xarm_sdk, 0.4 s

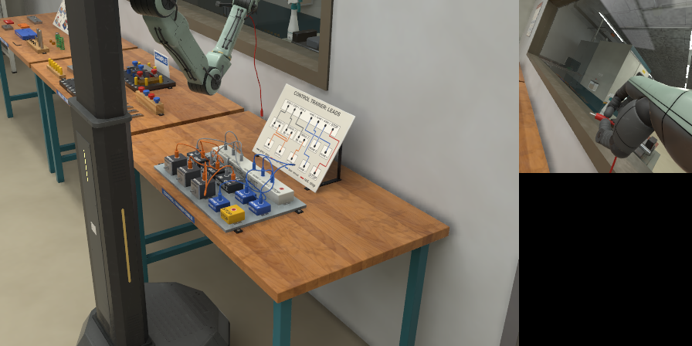R 657 422 494, 27 54 -79, 62 54 58, 0, tips 24 46 128, 24 70 131, 8 54 75, -13 51 68. Base. Camera -701 -1841 1078, 48 76 -44, 85 -53 1
arm.set_servo_cartesian([657.3, 421.6, 493.7, 144.0, -10.9, 138.8])
arm.set_gripper_position(0)
arm.move_thumb(24.2, 45.6, 128.3)
arm.move_index(24.2, 69.8, 131.0)
arm.move_middle(8.2, 53.9, 75.1)
arm.move_ring(-13.4, 51.3, 67.6)
base.move(0.0, 0.0, 0.0)

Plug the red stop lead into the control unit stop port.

arm.set_servo_cartesian([652.8, 421.3, 496.5, 143.8, -10.7, 138.8])
arm.set_gripper_position(4)
arm.move_thumb(24.8, 50.0, 126.1)
arm.move_index(25.2, 65.5, 129.2)
arm.move_middle(8.1, 54.0, 75.0)
arm.move_ring(-13.3, 51.4, 67.5)
base.move(-83.1, -0.1, 0.1)
